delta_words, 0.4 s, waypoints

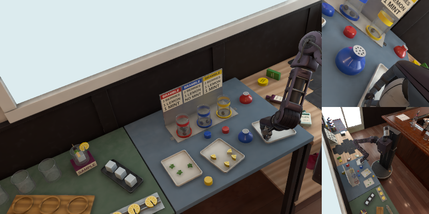R 288 947 866, 0 100 0, -28 0 96, 4, tips 13 26 105, 13 49 105, 6 37 59, -8 34 53, -18 33 47. Base. Camera 966, -9 64 76, 99 14 0

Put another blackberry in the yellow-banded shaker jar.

R left 4 up 38 away 4 close 3t500505499i501496499m500500499r500501499l500500499 B500500500
